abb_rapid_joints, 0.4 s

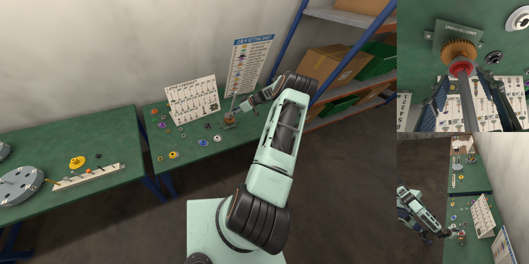R joints 31 65 8 67 37 47 -103, 694 -156 139, 37 43 -82, -76 65 0, 56. Torso joints 433. Base. Camera -3 131 803, 62 -4 -78, -6 -100 0
MoveAbsJ [30.9,64.5,8.3,66.9,37.4,47.1,-103.1], vmax, fine, tool0;
g_MoveTo 56.4;
Set_torso [433.0];
Set_base [0.0,0.0,0.0];

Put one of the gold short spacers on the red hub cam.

MoveAbsJ [34.3,52.6,8.6,84.5,40.4,43.2,-108.3], vmax, fine, tool0;
g_MoveTo 50.4;
